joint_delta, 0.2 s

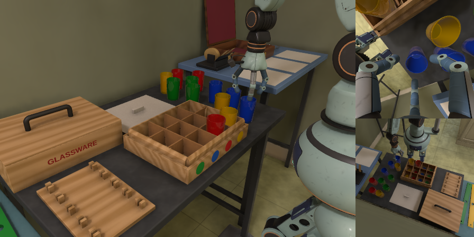R joints 30 14 136 10 24 32, 273 -166 120, 0 1 -100, 32 -95 -1, 72, tips 0 -44 147, 38 22 147, -38 22 147. Torso joints 289. Base. Camera 91 768 482, 40 -79 -46, -89 -46 3

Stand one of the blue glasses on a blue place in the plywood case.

R510512497495490501499t500500500i500500500m500500500 B500500500
